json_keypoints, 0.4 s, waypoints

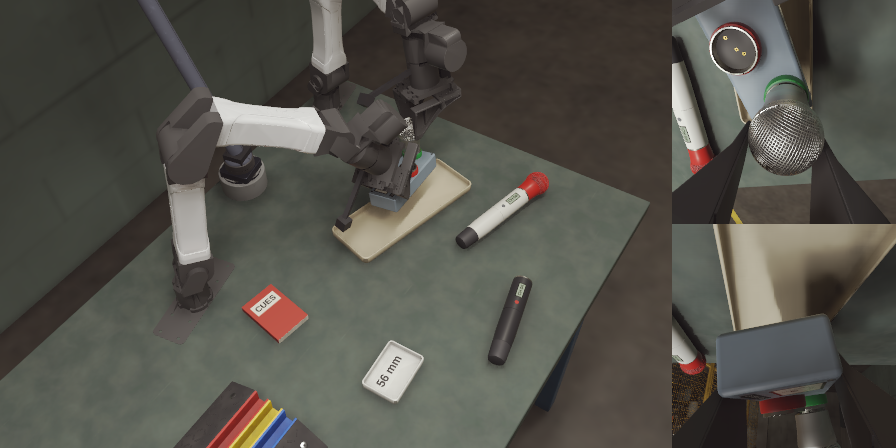R 341 19 940, 21 60 -78, -98 13 -16, 62. L 337 133 1006, 20 -6 -98, -73 66 -19, 47. Camera 704 -859 1960, -32 57 -76, 91 42 -7
{"right": {"points": [315.1, -52.6, 1032.6, 380.5, 13.4, 946.3, 300.5, 24.3, 932.8]}, "left": {"points": [313.4, 140.3, 1123.8, 312.9, 154.8, 1000.1, 361.9, 110.9, 1012.9]}}

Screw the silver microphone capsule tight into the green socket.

{"right": {"points": [314.2, -52.9, 1032.2, 373.5, 14.0, 944.4, 303.1, 23.2, 933.3]}, "left": {"points": [311.2, 137.7, 1123.2, 336.8, 159.4, 1003.7, 338.3, 96.3, 1009.4]}}
